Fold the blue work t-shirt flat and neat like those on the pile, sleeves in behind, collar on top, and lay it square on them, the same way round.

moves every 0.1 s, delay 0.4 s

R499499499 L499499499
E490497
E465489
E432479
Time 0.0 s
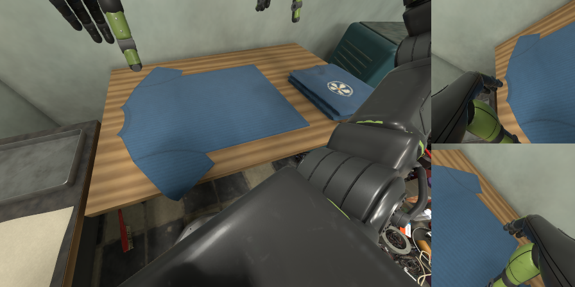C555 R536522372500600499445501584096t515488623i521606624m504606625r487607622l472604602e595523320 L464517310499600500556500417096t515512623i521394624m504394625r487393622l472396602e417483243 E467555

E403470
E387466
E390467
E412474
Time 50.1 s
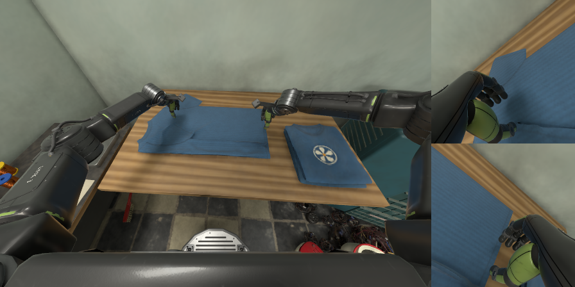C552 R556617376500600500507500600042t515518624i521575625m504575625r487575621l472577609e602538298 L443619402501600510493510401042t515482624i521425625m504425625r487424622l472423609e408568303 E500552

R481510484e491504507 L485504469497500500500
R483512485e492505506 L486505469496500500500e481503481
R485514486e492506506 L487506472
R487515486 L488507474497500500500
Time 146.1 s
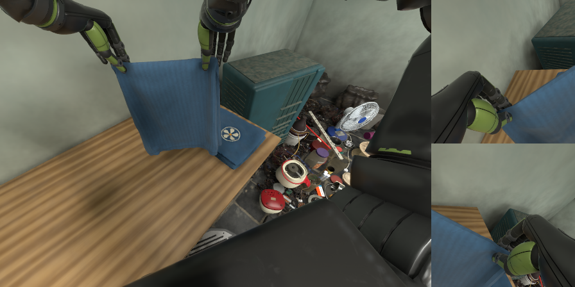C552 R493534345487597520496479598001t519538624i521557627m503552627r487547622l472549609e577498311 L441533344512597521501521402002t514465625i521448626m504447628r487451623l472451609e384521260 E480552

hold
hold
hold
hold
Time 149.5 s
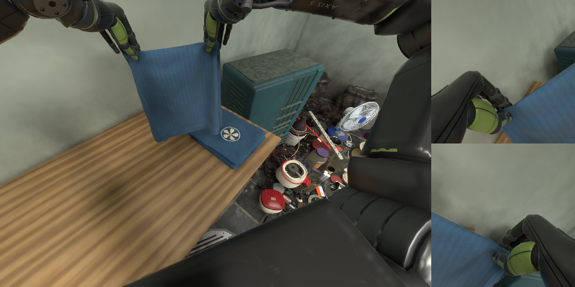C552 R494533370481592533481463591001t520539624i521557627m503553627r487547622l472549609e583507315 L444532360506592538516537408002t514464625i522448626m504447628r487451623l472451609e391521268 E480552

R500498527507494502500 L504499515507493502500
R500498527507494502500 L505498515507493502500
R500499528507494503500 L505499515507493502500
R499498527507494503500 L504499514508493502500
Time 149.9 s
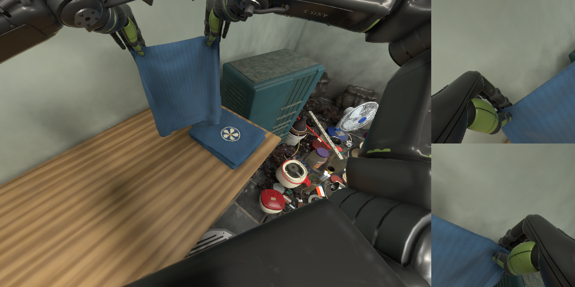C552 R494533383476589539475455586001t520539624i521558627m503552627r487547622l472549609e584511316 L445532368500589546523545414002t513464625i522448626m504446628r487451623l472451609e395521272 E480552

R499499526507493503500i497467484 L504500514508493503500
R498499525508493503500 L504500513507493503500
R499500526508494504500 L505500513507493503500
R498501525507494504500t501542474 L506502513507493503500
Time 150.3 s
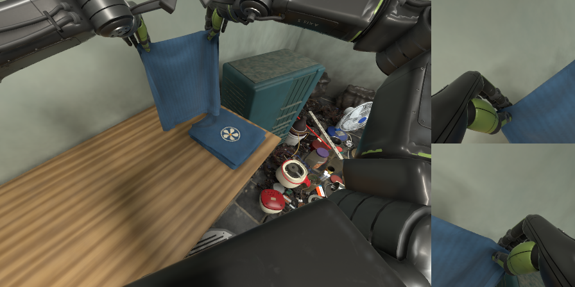C552 R494533395469584545469446579001t521539624i521558628m503553627r487547622l472549609e584516319 L447532375492583554531554422002t513464625i522448626m504446628r487451623l472451609e401520277 E480552

R498503524507494504500 L506505512507493504500
R498505523507494504500 L505506512507494504500
R498506522506494504500 L505506511507494504500e521504510
R497507520506494503500e483495506 L505506510506494503500
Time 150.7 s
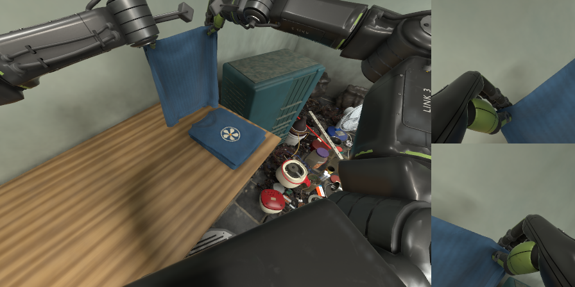C552 R493534408461577550465437569000t521540624i521559628m503553627r487547622l472549609e583521321 L449532382482577561536563431002t513464624i522448626m504446628r487451623l472451609e408522282 E480552

R497507519506494504500 L505506509506494503500
R497504518506495504500 L504507508506494504500
R498504518506496504500 L504508508505494504500e521516510
R498505516506495504500 L504508508505494504500e522518510
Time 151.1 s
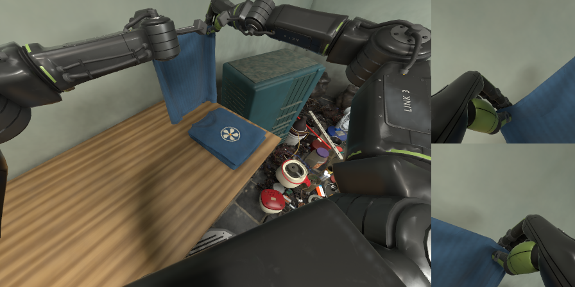C552 R492537418452570552462429560000t522541624i521559628m503553627r487547622l472549609e579524324 L451535388472569566538572441002t513464624i522448626m504446628r487451623l472451609e417524287 E480552

R498507514505495504500e480517511 L504508508505495504500e521517510
R497507513504496503500e482522512 L505507507504495503500e521516506
R498507511504496503500e481523511 L504506505504496503500e518516507
R497505509504496503500e479522510 L503505503504496503500e517515505
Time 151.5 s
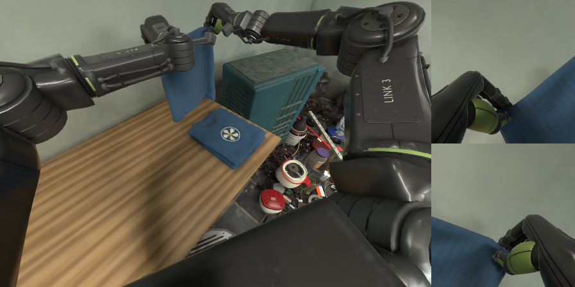C552 R491540427444563554462423551000t522541624i521559628m503553627r487547622l472549609e569518326 L452538393462563568539577450002t513464624i522448626m504446628r487450623l472451609e425528291 E480552

R497504508503497503500e478522508 L502504503504496503500e516514505
R497503507503498503500e478521507 L502504503503497502500e516512504
R498503505503498503500e479520506 L502504502502498502500e514511502
Re486513504 Le509508503
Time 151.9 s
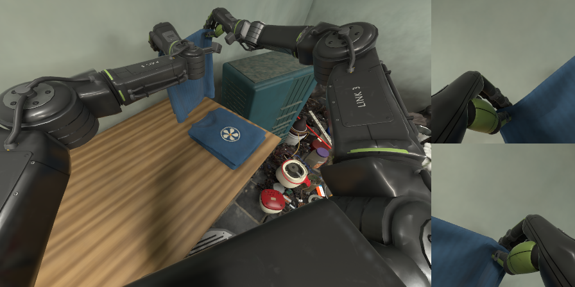C552 R490543433437557553462418543000t522541624i521559628m503553627r488547622l472549609e561525330 L454542396455556569538582457002t513464624i522448626m504446628r487450623l472451609e433534294 E480552

R500499498
R500498497500500500500
hold
hold
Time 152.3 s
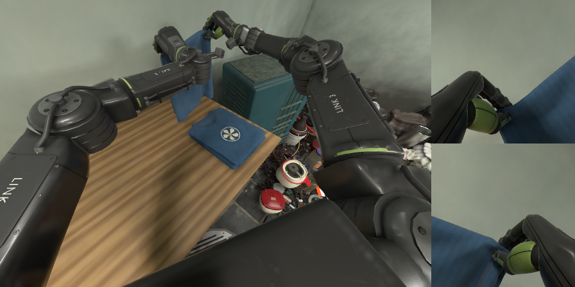C552 R489545437433552553464415538000t522541624i521559628m503553627r488547622l472549609e554533332 L455543398450553569537585462002t513464624i522448626m504446628r487450623l472451609e439539295 E480552

L499499499
hold
R500498496
hold
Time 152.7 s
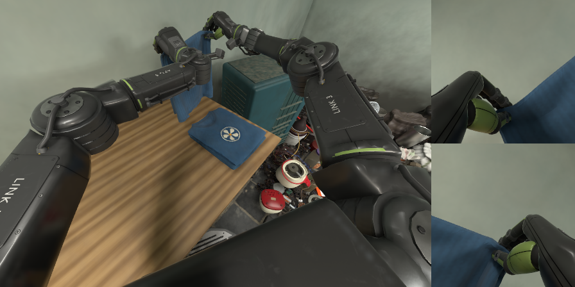C552 R489545437433552553464415538000t522541624i521559628m503553627r488547622l472549609e553534333 L455544398450552569537585462002t513464624i522448626m504446628r487450623l472451609e439540295 E480552

L499498497
R499498496
hold
hold
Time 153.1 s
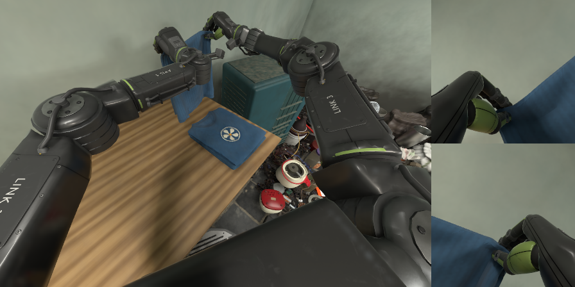C552 R489545437433552553464415538000t522541624i521559628m503553627r488547622l472549609e553534333 L455544399450553569537585462002t513464624i522448626m504446628r487450623l472451609e439540295 E480552

hold
hold
hold
hold
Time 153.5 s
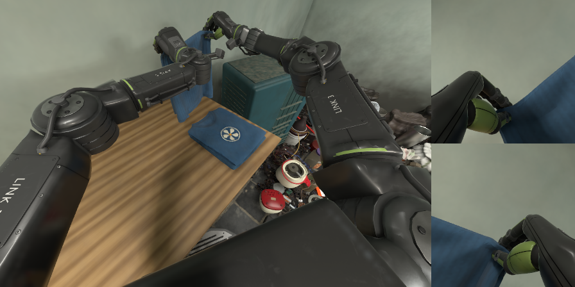C552 R489545437433552553464415538000t522541624i521559628m503553627r488547622l472549609e553534333 L455544399450553569537585462002t513464624i522448626m504446628r487450623l472451609e439540295 E480552

R500502496 L499502497500499499500
R500506495 L499505496
R501509494e504508501 L501508496499499499500e502511502
R503509494500499499500e505510501 L502509495e503513500
R504510494 L503511494499500499500
R505511493499499499500 L504510493499500498500
R505511492 L504510493499500498500
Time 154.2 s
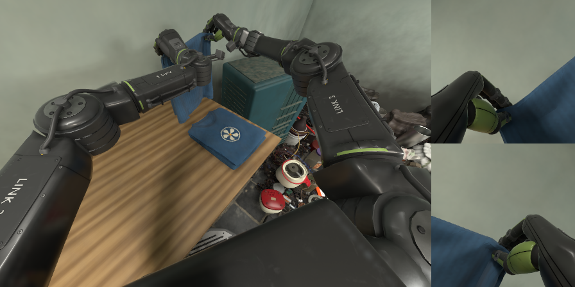C552 R489547436433552553464415538000t522541624i521559628m503553627r488547622l472549609e554534333 L455545398450553568538584462002t513464624i522448626m504446628r487450623l472451609e439541295 E480552

R506510491 L506510492498500498500
R509510490499499499500 L508510490498500498500
R511509488 L510510488498500498500
R512509486499499499500 L511510487498500497500
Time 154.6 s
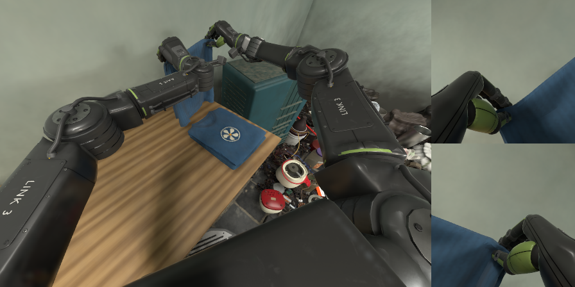C552 R491552435433554551462416539000t522541624i521559628m503553627r488547622l472549609e558537332 L457551396451556567540583460002t513464624i522448626m504446628r487450623l472451609e439545295 E480552

R513509485498500498500 L513509486497500497500
R514509485498499498500 L514509485497500497500
R515509485498499498500 L514509484497499497500
R515511485498498498500 L514510485496499497500
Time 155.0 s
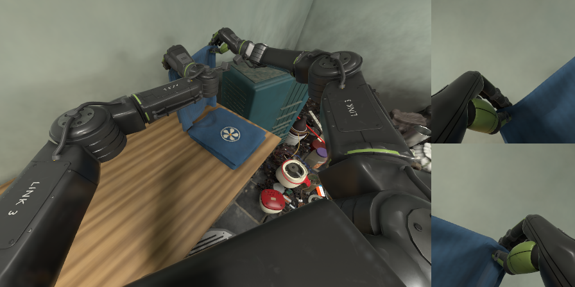C552 R495557431433555550461417539000t522541624i521559628m503553627r488547622l472549609e565537331 L461556393453559565542580458002t513464624i522448626m504446628r487450623l472451609e439547295 E480552

R514511485498498498500 L514510485496500496500
R514511485498498498500 L513510485496500495500
R514510485498497498500 L513510485496500495500e506501500
R514510485499497498500 L514510486495500496500e508497500
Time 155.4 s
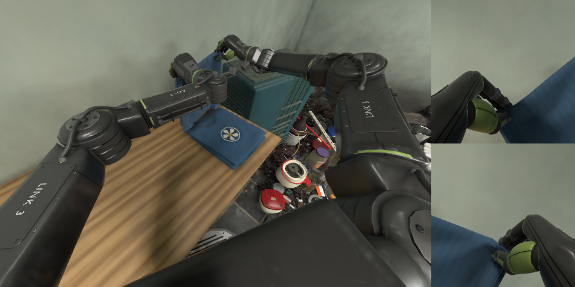C552 R502562425434559548458419541000t522541624i521559628m503552627r488547622l472549609e575537329 L467561387455564562546576454002t513464624i522448626m504446628r487450623l472451609e440549295 E480552

R514510486498498498500 L514509486495500496500e508498500
R514510486498499498500 L513510486496500496500
R513510486498499498500 L512510486496499496500
R512509487498500498500 L512509487496499496500
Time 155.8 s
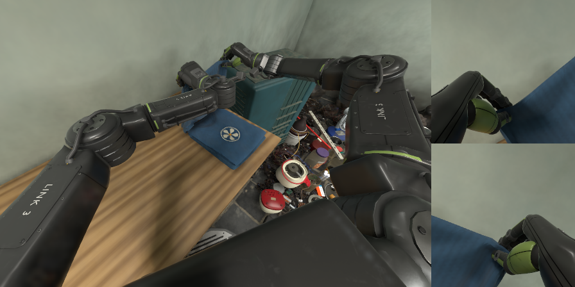C552 R508568419434562543454422542000t523541624i521559628m503552627r488547622l472549609e582537325 L474566381460571558550570449002t513464624i522448626m504446628r487450623l472451609e442551295 E480552

R511510488498500498500 L511509488496499496500
R510509489499500498500 L510509489496499496500
R509508489499500498500 L509508489496499496500
R509507490498500498500 L508507490497499496500
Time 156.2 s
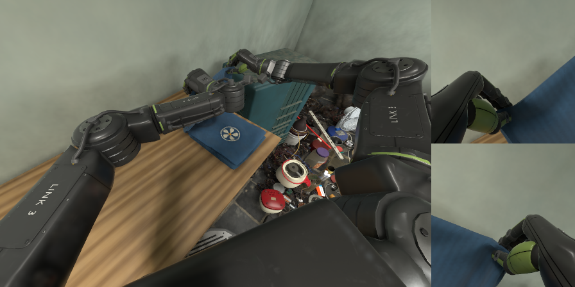C552 R514572414435565541451424543000t523541624i521559628m503552627r488547622l472549609e588537322 L480571376464577553555564445002t513464624i522448626m504446628r487450623l472451609e444551296 E480552

R508507490498500498500 L508506491497499497500
R508506492499500498500 L507506492497499497500
R506505492 L506505492498499498500
R505504493499500499500 L505504493498499498500e506500499
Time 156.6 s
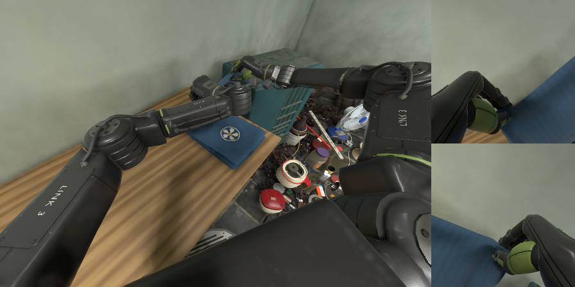C552 R519577410438567539449427545000t523541624i521559628m503552627r488547622l472549609e593537319 L485575372468581548559557443002t512464624i522448626m504446628r487450623l472451609e447554295 E480552

R504503494 L504503494e506496500
hold
R500500498 L500500498500500499500
hold
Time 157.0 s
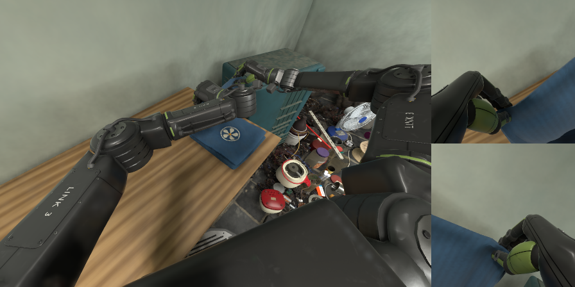C552 R522580407439569538448428546000t523541624i521559628m503552627r488547622l472549609e596538317 L488579369470584545562553442002t512464624i522448626m504446628r487450623l472451609e450556295 E480552

hold
L499498498
hold
L498498498
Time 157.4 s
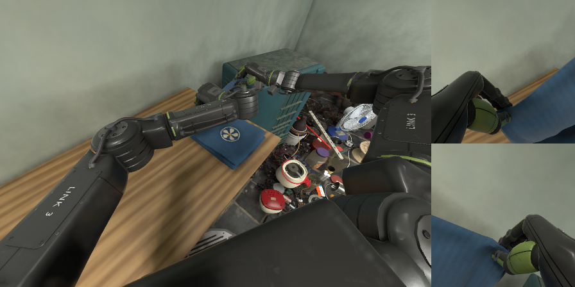C552 R523581406439570538448429547000t523541624i521559628m503552627r488547622l472549609e597538316 L489580368471585544563551441002t512464624i522448626m504446628r487450623l472451609e450555295 E480552

R499498499 L498498498
hold
L499498498
hold
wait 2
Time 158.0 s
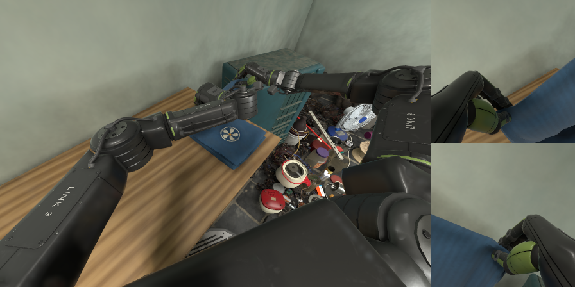C552 R523581406439570538448429547000t523541624i521559628m503552627r488547622l472549609e597538316 L489580368472585544563551441002t512464624i522448626m504446628r487450623l472451609e450555295 E480552

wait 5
R497498499500499499500 L497499499 B499500499
R492498501 L493499500500499500500 B498499496
R486498503500499500500 L488498500500498500500 B496498493
R481498504500498500500 L484498501500498500500 B494497490
R476498505500497500500 L480499502500497500500 B492496486
R472497506500497500500 L476499502500496500500 B491495483
R468498508500497500500 L473498503500496500500 B490494481
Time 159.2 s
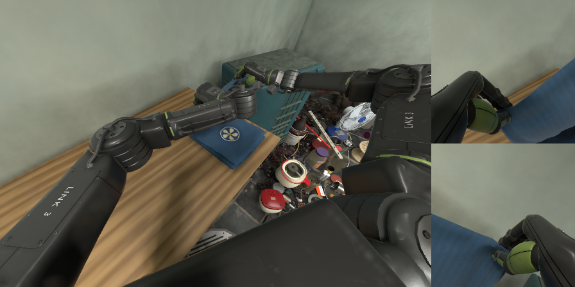C552 R521581407440570537446429546000t523541624i521559628m503552627r488547622l472549609e596537317 L488580369471585544563551442002t512464624i522448626m504446628r487450623l472451609e449555295 E480552

R464498508500496500500 L469498504500496500500 B489494480
R461498508500496500500 L467499503500496500500e480497499 B488494479
R460498507500496500500 L467499502500496500500 B488494478
R460498506501496500500 L467498502500495500500 B488493478
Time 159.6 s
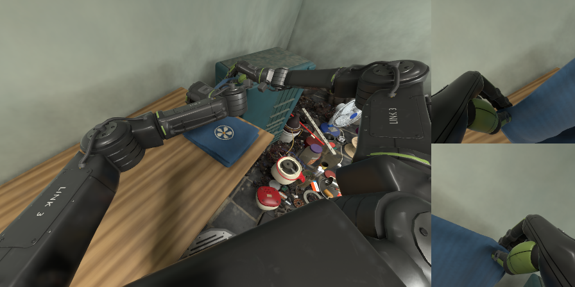C552 R512581410438570535445430545000t523541624i521559628m503552627r488547622l472549609e588538322 L479580370469585543565551444002t512464624i522448626m504446628r487450623l472451609e445556295 E480552

R462498506501496500500 L468499501500495500500 B488494478
R464498506500496500500 L470499501500496500500 B488494479
R466498504500496500500 L471499500500496500500 B489494481
R469498502500497500500 L474499500500496500500 B491495483
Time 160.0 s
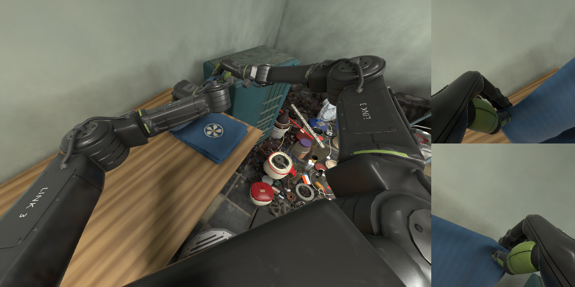C552 R496581414436571530442430541000t523541624i521559628m503552627r488547622l472549609e574539329 L466580372467585541568552448002t512464624i522448626m504446628r487450623l472451609e436555295 E480552

R474499502500498500500 L478499500500497500500 B492496486
R479499501501498500500 L482499499500498500500e491498498 B494497488
R485498499 L487499498500498500500e495498499 B495498492
R492498499500499500500 L493498499e499498500 B497499495
